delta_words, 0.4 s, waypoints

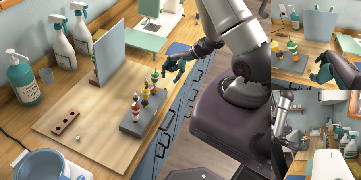R 148 657 751, -30 86 -41, -81 0 59, 24, tips 15 20 125, 15 74 126, 6 43 74, -10 41 64, -21 39 60. Base. Camera 1608, 0 70 72, 100 0 0

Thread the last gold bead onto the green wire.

R right 3 down 19 away 1 cw 1 tipright 1t500499500i500500500m500501500r500499502l500500500 B500500500
